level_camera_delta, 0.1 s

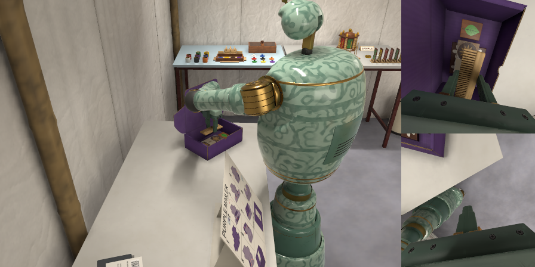R 362 799 1555, 0 100 0, 36 1 93, 0. L 31 869 1505, 1 100 -1, 65 -1 -76, 41. Base. Camera 982, -2 51 86, 100 3 0

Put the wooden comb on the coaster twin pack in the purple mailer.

R500500499 L496540506501496502496 B500500500
